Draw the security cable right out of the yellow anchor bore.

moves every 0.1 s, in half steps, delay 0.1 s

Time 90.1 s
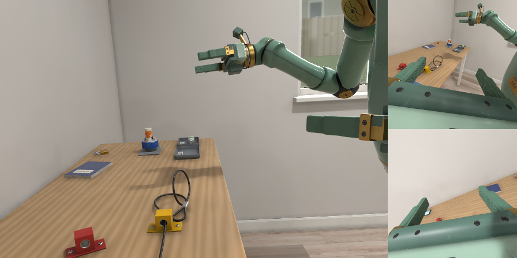C511 R502492462401510491494528596110e622515483 L547517344462508592592512537110e634527266

hold
R497504495498502498500
R493514487497504495500
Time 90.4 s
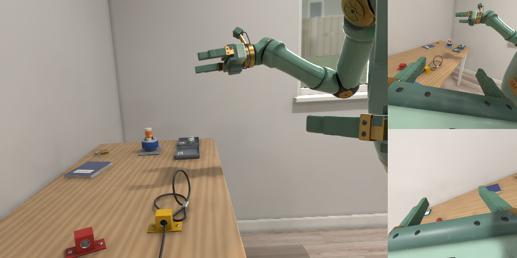C511 R502492462401510492495528596110e622515483 L547517344462508592592512537110e634527266

R486530472492508489500
R479546459488514482500
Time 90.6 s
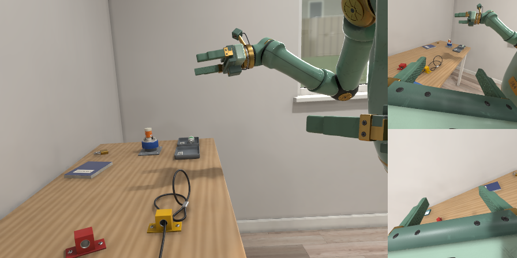C511 R501494460401512493497529596110e620516482 L547517344462508592592512537110e634527266

R476554450483518477500
R473558446483520475489e432560424
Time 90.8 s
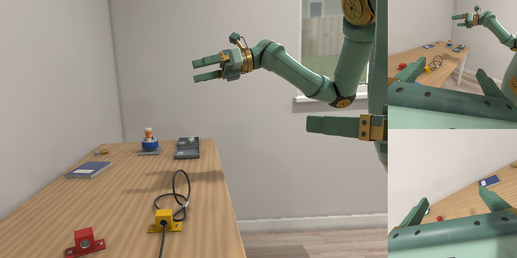C511 R499500456402519498505534594110e616522477 L547517344462508592592512537110e634527266

R475558448480520473500e430556414
R477556449480520471487e431546412
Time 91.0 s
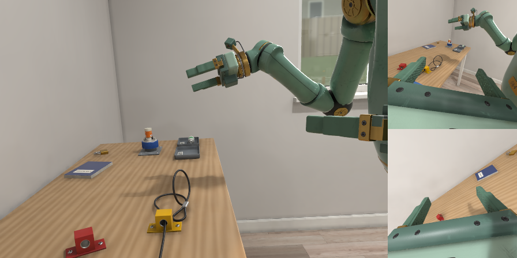C511 R496506450404528504515540591099e609528469 L547517344462508592592512537110e634527266

R478556451480522471500
R478556453482522471486
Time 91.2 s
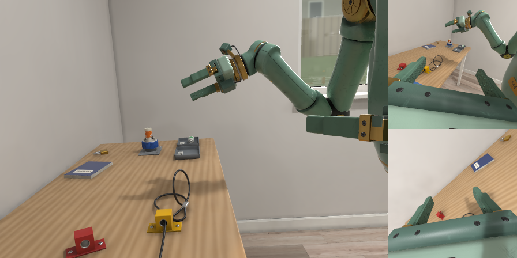C511 R493512445408538509527544586087e602533460 L547517344462508592592512537110e634528266

R481554455480522473500
R481552455480520473486
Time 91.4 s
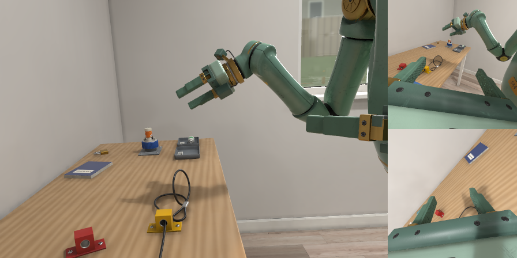C511 R491518440413548514538547580073e595536450 L547517344462508592592512537110e634527266

R481552455480520471500
R483552455480522471487e454498403
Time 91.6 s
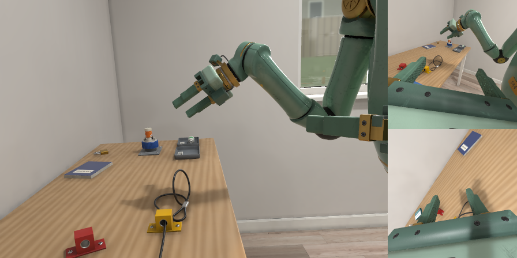C511 R489524436419557516548548573059e590538441 L547517344462508592592512537110e634527266

R483554455480522473500e460492406
R483554455480522473489e461486416
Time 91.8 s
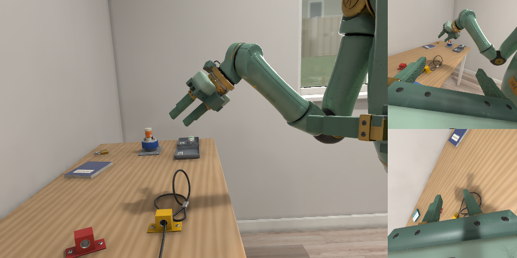C511 R487529431427566518559548565046e585537431 L547517344462508592592512537110e634527266

R483556455482522471500
R482556453482522471495
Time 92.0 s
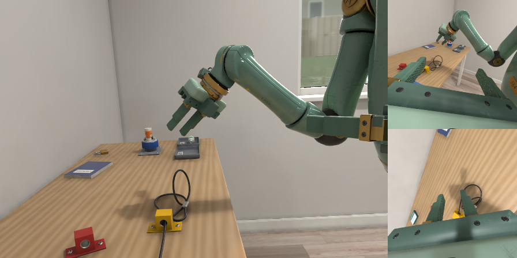C511 R485535426435574518568546557035e581536422 L547517344462508592592512537110e634527267

R482558451480522473500
R484560450480522473500
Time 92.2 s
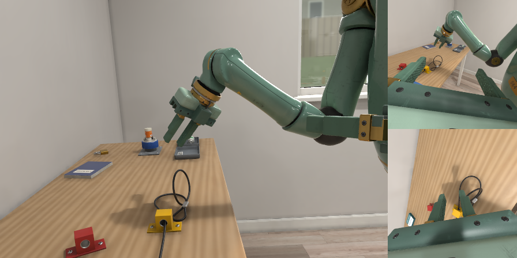C511 R483542421445582518577542548030e577534415 L547517344462508592592512537110e634527267

R483566448480520473500e460476475
R481570449481520475500e459476488
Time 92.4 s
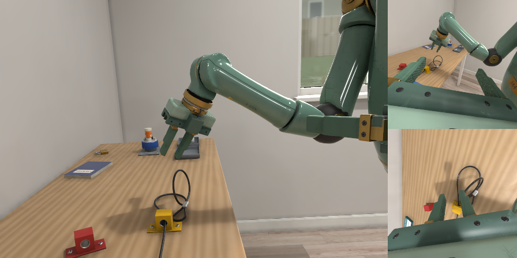C511 R482548415455588516585537538030e573531409 L547517344462508592592512537110e634527266

R481570457486516480500
R484566462489510488500
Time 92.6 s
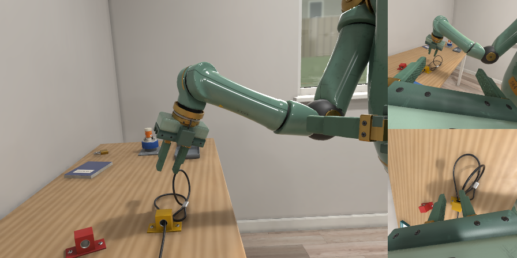C511 R479556410464592513590531530030e569529408 L547517344462508592592512537110e634527266

R489552478495504495500
R494536491
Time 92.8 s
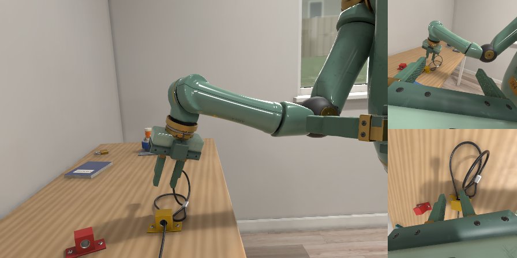C511 R478563406468594512592528526030e566527407 L547517344462508592592512537110e634527266

R498518498
R500508500
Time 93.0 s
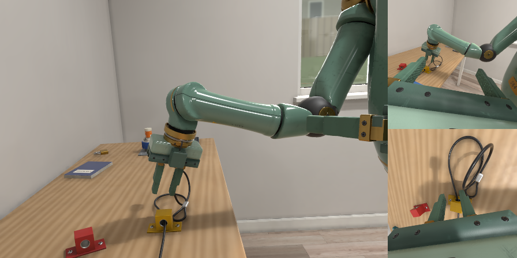C511 R477566406468594511592528526030e566527408 L547517344462508592592512537110e634527266

hold
hold
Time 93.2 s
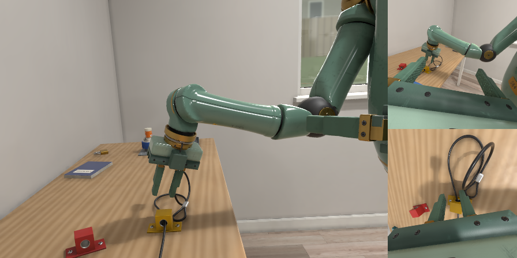C511 R477567406468594511592529526030e566527409 L547517344462508592592512537110e634527266

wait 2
R498508502500500500496
R495522503
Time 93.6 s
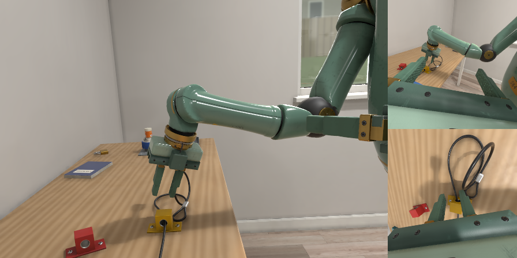C511 R477567406468594511592529526030e566527409 L547517344462508592592512537110e634527266

R491534504
R489542504
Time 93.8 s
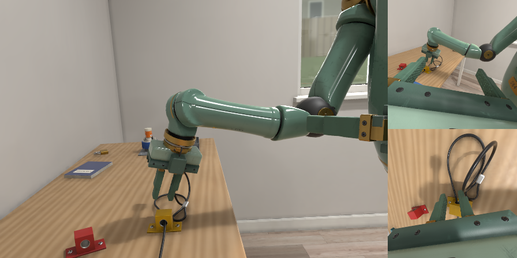C511 R476570406468594511592528526026e566527410 L547517344462508592592512537110e634527266

R490542502
R493536504500502500495
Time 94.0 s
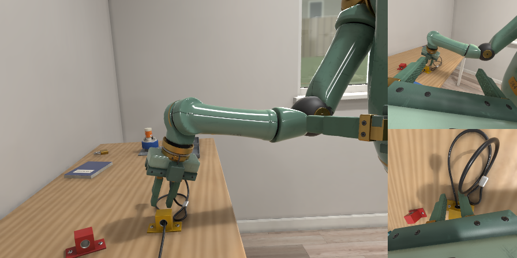C511 R475574407468594511592528526026e564527411 L547517344462508592592512537110e634527266

R496524503
R498512500
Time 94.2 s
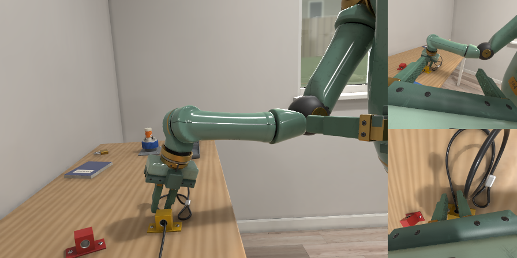C511 R474578407468594512592528526021e563526413 L547517344462508592592512537110e634527266

R500504500
hold
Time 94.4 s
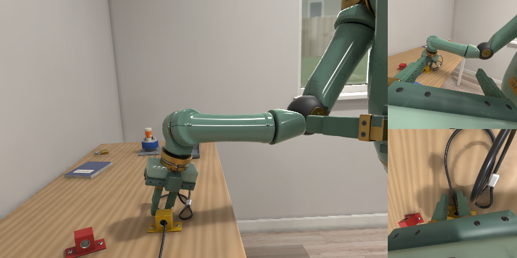C511 R474579407468594512592528526021e563526413 L547517344462508592592512537110e634527266

hold
R500498500500500500479
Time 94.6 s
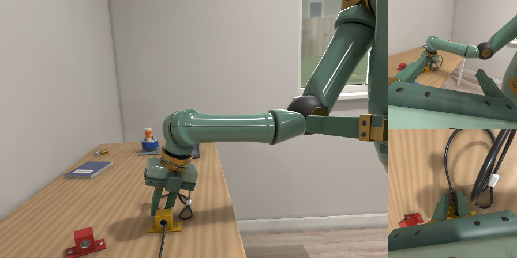C511 R474579407468594512592528526021e563526413 L547517344462508592592512537110e634527266

hold
hold
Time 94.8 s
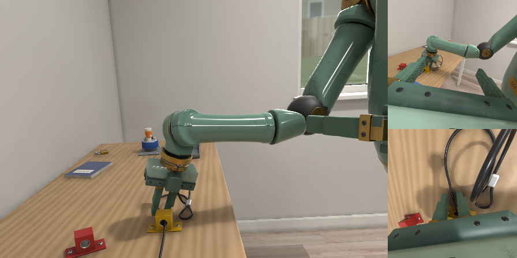C511 R474579407468594512592528526005e563526413 L547517344462508592592512537110e634527266

R500500500
R500500502
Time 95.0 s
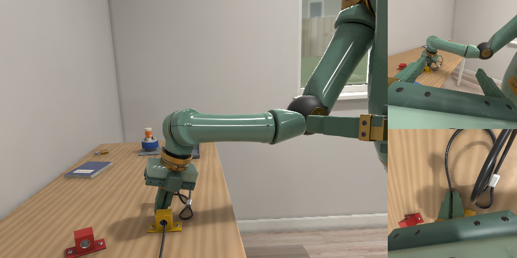C511 R474579407468594512592528526004e563526413 L547517344462508592592512537110e634527266

R500500510
R501498524
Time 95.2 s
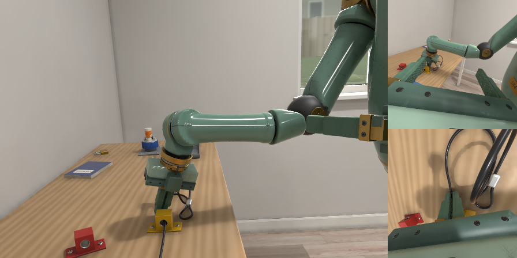C511 R474579407468594511592528526004e563526413 L547517344462508592592512537110e634527266

R504496548505502497500
R506496570511506492500
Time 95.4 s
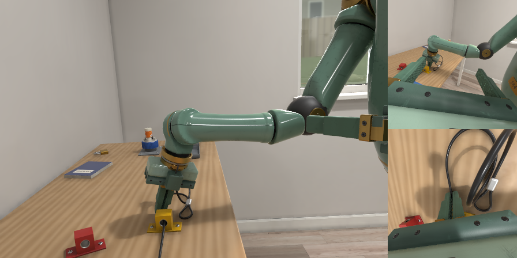C511 R474579410468594512592528526004e563527414 L547517344462508592592512537110e634527266

R510498590518510488500
R510500600522512485500
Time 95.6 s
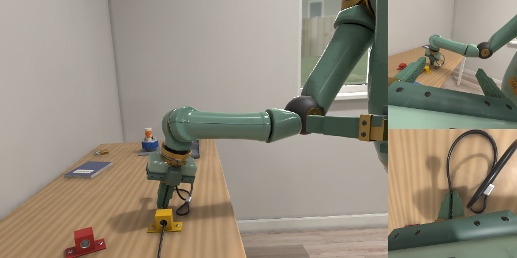C511 R475579419472594517594524524004e563527417 L547517344462508592592512537110e634527266

R510500598522510485500
R510500588516508489500
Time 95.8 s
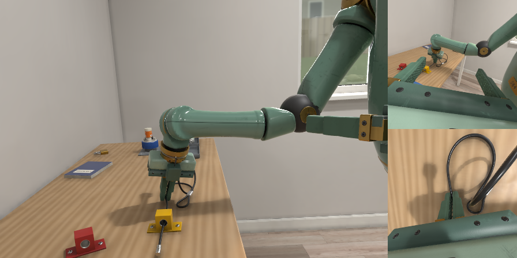C511 R476579429478594526596517522004e561526420 L547517344462508592592512537110e634527266

R506498568509504494500
R504498548505502497500
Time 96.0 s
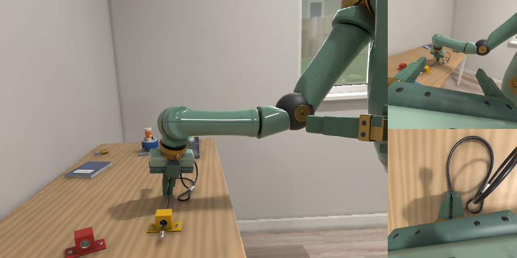C511 R477579438482593531597512520004e559525423 L547517344462508592592512537110e634527266

R502498532
R501500526
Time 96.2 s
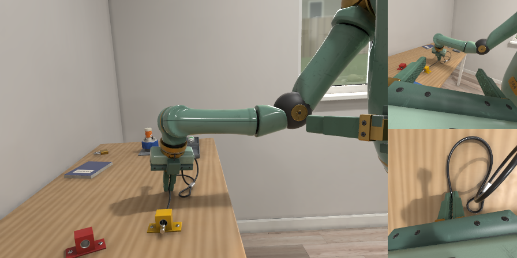C511 R477579442483593532597511520004e559525425 L547517344462508592592512537110e634527266

R500500522
R500500520
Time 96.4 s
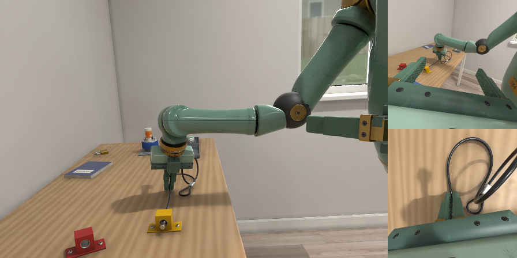C511 R477579445483593533597511520004e559525427 L547517344462507592592512537110e634527266

hold
R501498504
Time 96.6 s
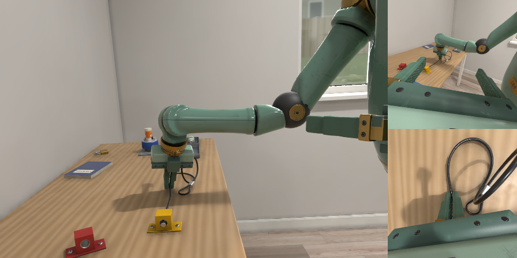C511 R477579447483593532597511520004e559525428 L547517344462508592592512537110e634527266

hold
hold
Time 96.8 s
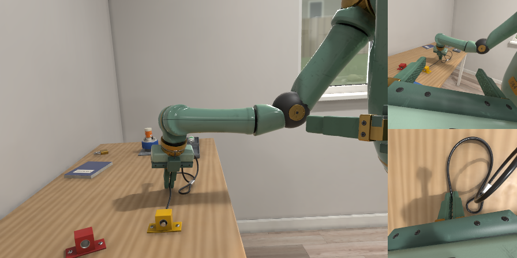C511 R477578447483593532597511520004e559525428 L547517344462508592592512537110e634527266

R500500502
R500500512
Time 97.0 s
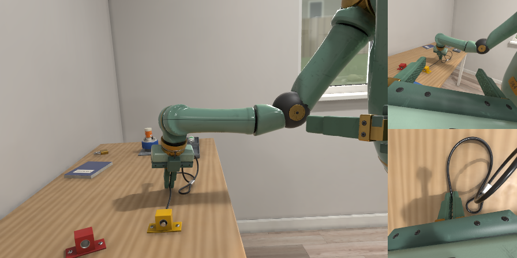C511 R477579447483593532597511520004e559525428 L547517344462508592592512537110e634527266

R502500528498500500500
R503500556
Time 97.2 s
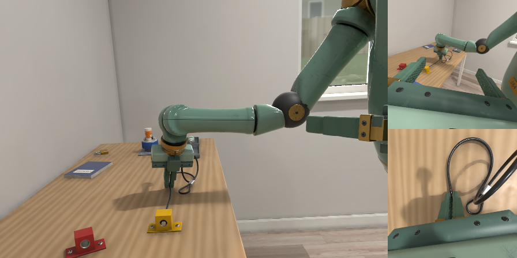C511 R477579448483593532597511520004e559525429 L547517344462508592592512537110e634527266

R503500577
R503500585
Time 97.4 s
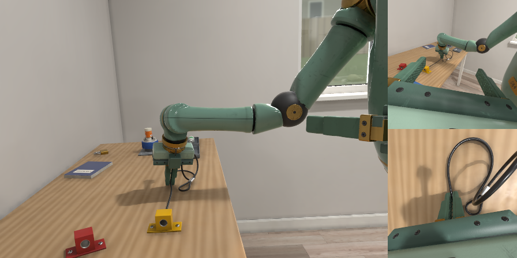C511 R477579455483593532597511520004e559525432 L547517344462507592592512537110e634527266

R504500579
R502498559
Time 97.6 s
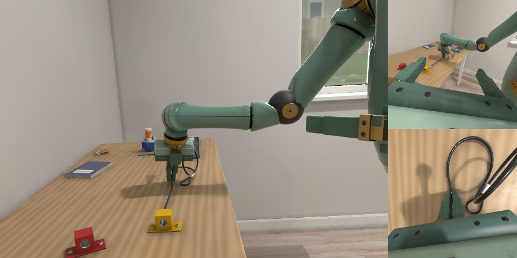C511 R478579464483593531597511520004e559524437 L547517344462508592592512537110e634527266

R502498538
R502498518
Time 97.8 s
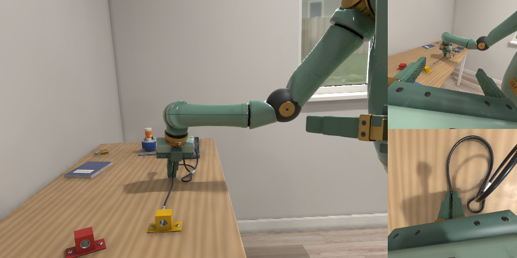C511 R478579469483593531597511520004e559523441 L547517344462508592592512537110e634527266

hold
hold
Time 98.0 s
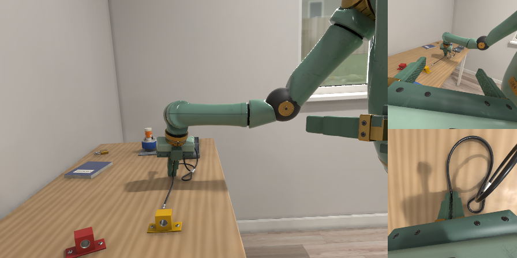C511 R478579471483593531597511520004e559523442 L547517344462508592592512537110e634527266

hold
R500500500
R500500500500500500522
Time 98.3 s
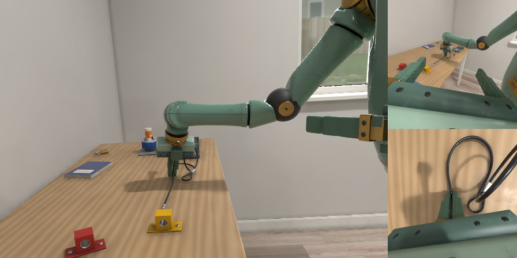C511 R478579471483593532597511520004e559523442 L547517344462508592592512537110e634527266

hold
hold
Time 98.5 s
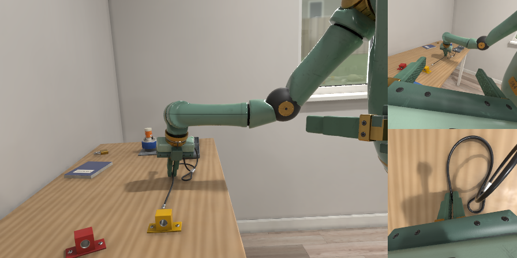C511 R478579471483593532597511520019e559523442 L547517344462508592592512537110e634527266

hold
R502494500
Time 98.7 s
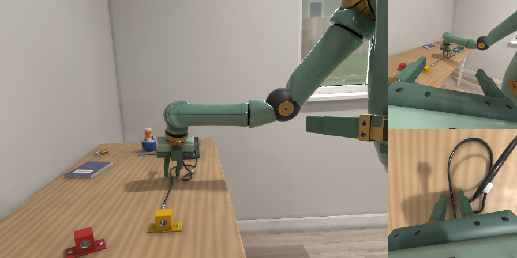C511 R478579471483593532597511520026e559523442 L547517344462508592592512537110e634527266

R502486498
R503470495
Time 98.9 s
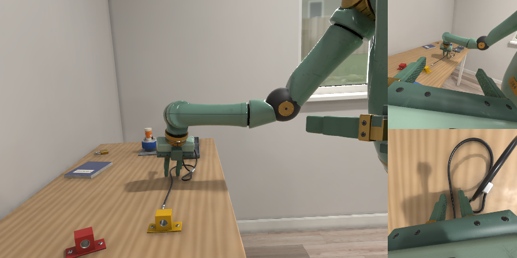C511 R478578471483593532597511520026e559523442 L547517344462508592592512537110e634527266

R504450491
R506430489498500500500
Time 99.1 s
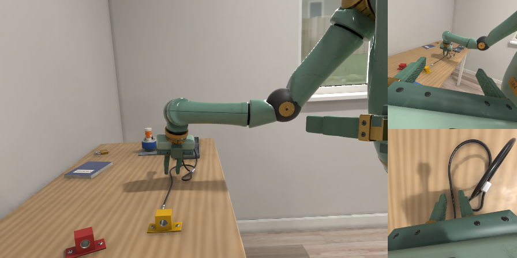C511 R478576470483593532597511520026e559523441 L547517344462508592592512537110e634527266

R507414484496498503500
R506408480491496506526
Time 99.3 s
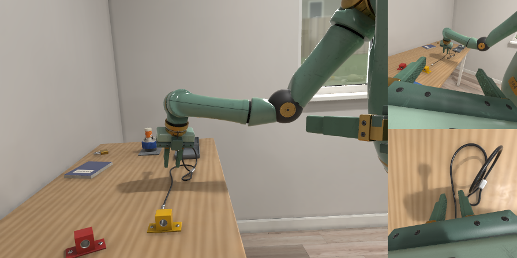C511 R479569469482593531597512520026e559524440 L547517344462508592592512537110e634527266

R506406480486494509500
R506414480486494509536
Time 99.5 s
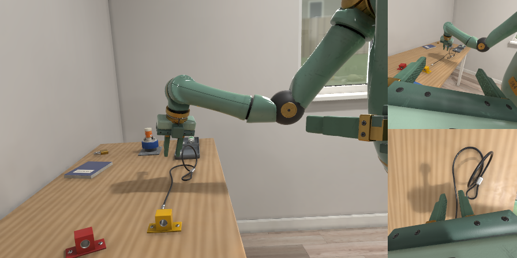C511 R479559467479594528597515521038e559525437 L547517344462508592592512537110e634527266

R505428483489496508500
R503448487493498506500
